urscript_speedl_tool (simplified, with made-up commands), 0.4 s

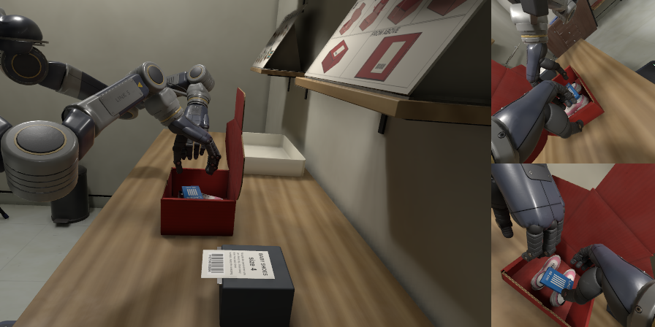R -106 264 768, 1 100 0, 96 -1 29, 56, tips 14 11 124, 21 82 126, 4 82 125, -12 83 122, -27 81 109. L -145 261 885, -2 100 -6, -4 6 100, 37, tips 15 -21 124, 21 -73 125, 4 -73 125, -12 -73 122, -28 -77 109. Base. Camera 1193, 3 30 95, 100 -9 0

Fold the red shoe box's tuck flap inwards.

right: speedl(in_tool([-0.007, 0.026, -0.214, -0.17, 0.00, 0.03]), a=5)
right: rq_move(99)
right: set_thumb([0.002, 0.001, 0.000])
right: set_index([0.000, 0.000, 0.000])
right: set_middle([0.000, 0.000, 0.000])
right: set_ring([0.000, 0.000, 0.000])
right: set_little([0.000, 0.005, 0.001])
left: speedl(in_tool([-0.042, -0.032, 0.023, -0.09, -0.03, 0.19]), a=5)
left: rq_move(184)
left: set_thumb([-0.001, 0.008, 0.003])
left: set_index([0.000, -0.003, 0.002])
left: set_middle([0.000, 0.000, 0.003])
left: set_ring([0.000, 0.000, 0.000])
left: set_little([0.000, 0.000, 0.000])
set_base([0.000, 0.000, 0.000])
